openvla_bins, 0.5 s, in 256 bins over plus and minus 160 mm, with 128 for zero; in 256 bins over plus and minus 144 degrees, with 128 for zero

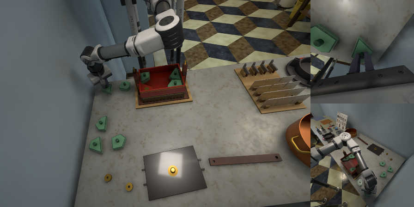R -289 -104 809, -1 47 88, -75 58 -32, 14. Base. Camera 623, -9 -56 -83

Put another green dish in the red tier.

122 90 72 128 131 132 0 128 128 128
